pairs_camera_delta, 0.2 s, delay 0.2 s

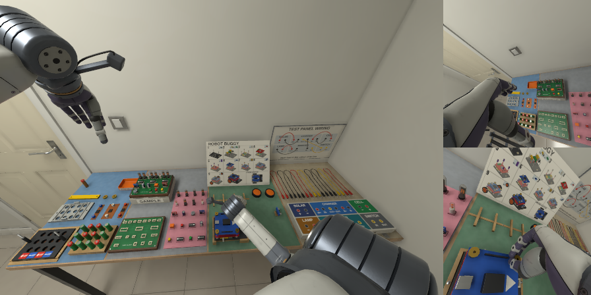R 59 323 747, 0 82 57, 29 -55 78, 3, tips 17 35 123, 24 47 123, 8 60 126, -10 42 56, -22 42 51. L -335 -48 412, 0 82 57, 61 46 -65, 96, tips 15 12 123, 21 -106 124, 4 -106 125, -13 -107 122, -28 -104 102. Base. Camera 786, 0 -82 -57

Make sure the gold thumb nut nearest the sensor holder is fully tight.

R: position x=+5 y=+3 z=-1 rotation rx=-0.1 ry=-7.1 rz=-5.0 grip=+21 thumb thumb_x=-2 thumb_y=-7 thumb_z=+1 index index_x=+1 index_y=+18 index_z=+2 middle middle_x=-1 middle_y=+7 middle_z=-1 ring ring_x=+0 ring_y=-3 ring_z=+6 little little_x=+0 little_y=-3 little_z=+6 | L: position x=+0 y=+0 z=+0 | base forward=+0 left=+0 turn_left=+0.0
